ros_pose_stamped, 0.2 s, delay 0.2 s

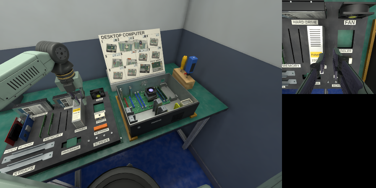R 690 114 106, 0 -1 -100, 1 -100 1, 18. Base. Camera 233 -30 513, 67 -26 -69, -36 -93 0
pose: {position: {x: 0.6899, y: 0.1141, z: 0.1057}, orientation: {x: 1.000, y: 0.003, z: 0.002, w: 0.004}}
gripper: {position: 0.0180}
base: {forward: 0.0000, left: 0.0000, turn_left: 0.000}

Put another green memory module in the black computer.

pose: {position: {x: 0.6892, y: 0.2136, z: 0.0924}, orientation: {x: 1.000, y: 0.003, z: 0.002, w: 0.001}}
base: {forward: 0.0000, left: 0.0001, turn_left: 0.000}
